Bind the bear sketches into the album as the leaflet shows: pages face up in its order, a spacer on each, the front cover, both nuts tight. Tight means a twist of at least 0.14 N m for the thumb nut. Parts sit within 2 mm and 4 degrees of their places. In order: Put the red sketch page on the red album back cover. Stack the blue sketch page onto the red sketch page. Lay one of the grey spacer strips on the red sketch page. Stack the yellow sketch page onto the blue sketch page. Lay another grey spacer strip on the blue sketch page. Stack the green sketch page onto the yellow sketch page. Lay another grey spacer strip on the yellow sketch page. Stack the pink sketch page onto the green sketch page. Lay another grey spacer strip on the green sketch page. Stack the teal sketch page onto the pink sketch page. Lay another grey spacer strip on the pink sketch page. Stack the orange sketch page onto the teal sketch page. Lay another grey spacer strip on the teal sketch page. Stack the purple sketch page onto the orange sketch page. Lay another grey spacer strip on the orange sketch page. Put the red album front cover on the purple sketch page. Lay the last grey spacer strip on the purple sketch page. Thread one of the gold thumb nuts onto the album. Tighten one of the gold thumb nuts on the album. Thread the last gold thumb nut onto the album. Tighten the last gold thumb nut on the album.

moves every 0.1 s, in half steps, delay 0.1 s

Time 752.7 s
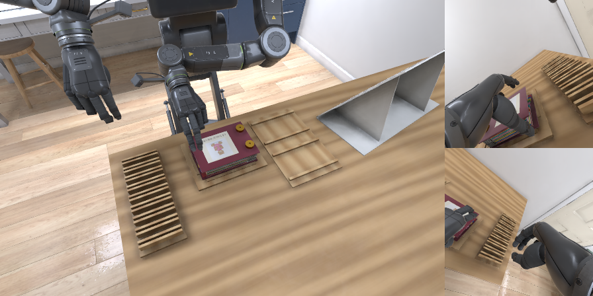C552 R434591350500600500532500405010t515534624i524559625m507559625r490540566l478539560e353540402 L474624357518589457465546581096t515512623i524394624m507394626r490460566l478461559e532594423

L505524492
L504518495
L504510495
L504502495
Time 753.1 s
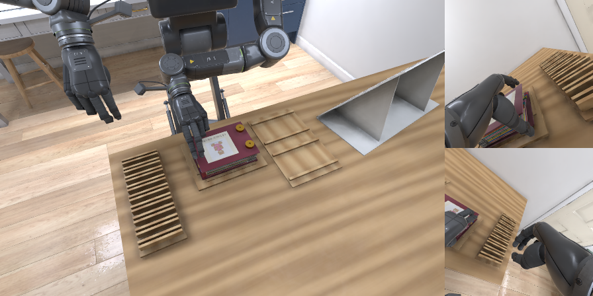C552 R434591350500600500532500405010t515534624i524559625m507559625r490540566l478539560e353540402 L475629355518589457465546581096t515512623i524394624m507394626r490460566l478461559e532595424

L504500495
hold
L503498498
L503498498
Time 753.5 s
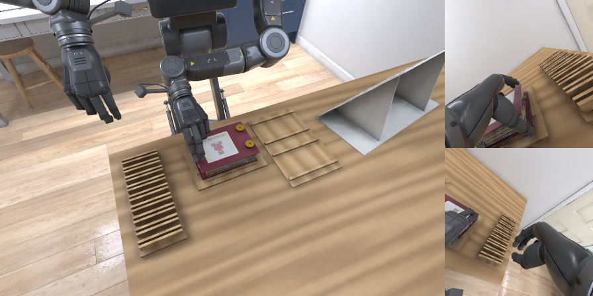C552 R434591350500600500532500405010t515534624i524559625m507559625r490540566l478539560e353540402 L475629354518589457465546582096t515512623i524394624m507394626r490460566l478461559e532595424

L503498498
hold
hold
L500496507
